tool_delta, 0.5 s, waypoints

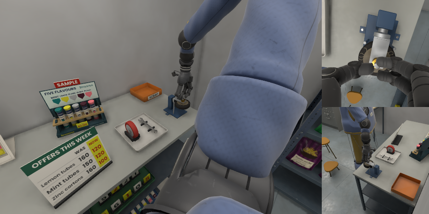R 138 440 751, 0 100 0, 63 0 78, 4, tips 0 -14 156, 15 10 158, -15 14 158. Base. Head -62 34. Camera 579, 0 56 83, 100 0 0

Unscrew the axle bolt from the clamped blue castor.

R500500459500500500496t500503503i500496502m500494502 B500500500 E500500
